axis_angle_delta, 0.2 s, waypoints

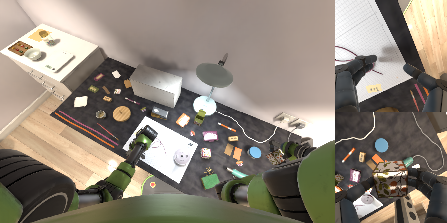R 244 -526 267, 2 -3 -100, -89 -46 0, 50, tips 0 -34 133, 12 34 134, -12 34 134. L 323 188 44, -4 11 -99, -44 89 11, 58, tips 0 33 132, 12 -37 139, -12 -47 146. Base. Head 0 62. Camera 96 -1 1015, 47 0 -88, 0 -100 0

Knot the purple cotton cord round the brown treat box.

right position: 0.0 0.0 0.0; gripper: 3.5; thumb: 0.0 0.3 -0.1; index: 0.0 -0.3 -0.1; middle: 0.0 -0.3 -0.1
left position: 0.7 -1.0 0.7; rotation: -0.24 -0.42 0.87 4.0; gripper: 4.0; thumb: 0.0 -0.9 -0.2; index: 0.0 1.0 -0.9; middle: 0.0 1.3 -1.1
base: 0.0 0.0 0.0
